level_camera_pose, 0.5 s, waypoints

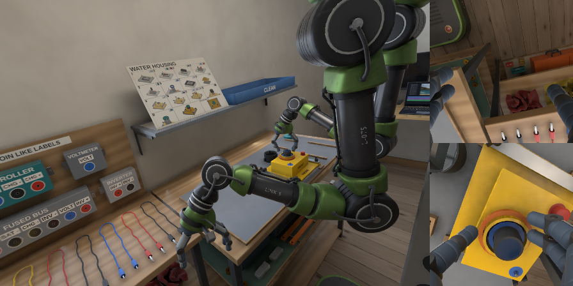R 303 450 980, 6 100 1, 95 -5 -29, 56, tips 0 -36 145, 12 37 146, -12 37 146. L -98 461 409, 0 100 -1, -92 -1 -38, 109, tips 0 64 146, 12 -63 147, -12 -63 147. Base. Camera 586, -5 35 94, 99 16 0
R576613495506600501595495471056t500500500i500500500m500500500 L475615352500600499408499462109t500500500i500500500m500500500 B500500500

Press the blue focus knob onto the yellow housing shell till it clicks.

R565612507507600500597493477056t500499501i500499500m500499500 L475615352500600499408499462110i500500501
